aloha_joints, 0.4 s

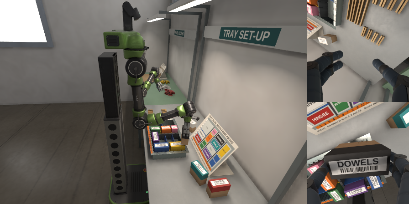R joints 7 -3 118 39 -102 113, 443 -199 1088, 0 -2 -100, -30 -95 2, 110, tips 0 -63 146, 12 64 147, -12 64 147. L joints 57 4 118 0 -106 -126, 350 502 1135, 35 -42 -84, -20 84 -50, 59, tips 0 39 145, 12 -38 147, -12 -38 146. Torso joints 842. Base. Camera 80 -1102 1791, 11 89 -45, 99 -11 2
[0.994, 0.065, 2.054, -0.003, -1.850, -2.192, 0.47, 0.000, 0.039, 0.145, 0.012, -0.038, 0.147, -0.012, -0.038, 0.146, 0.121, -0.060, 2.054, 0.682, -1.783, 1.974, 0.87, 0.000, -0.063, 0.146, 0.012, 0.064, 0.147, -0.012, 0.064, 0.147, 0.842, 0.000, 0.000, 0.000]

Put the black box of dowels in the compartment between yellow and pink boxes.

[0.994, 0.064, 2.054, -0.002, -1.850, -2.192, 0.47, 0.000, 0.039, 0.145, 0.012, -0.038, 0.147, -0.012, -0.038, 0.146, -0.145, -0.079, 2.043, 0.690, -1.775, 1.945, 0.76, 0.000, -0.043, 0.148, 0.012, 0.044, 0.149, -0.012, 0.046, 0.149, 0.842, 0.000, 0.000, 0.000]
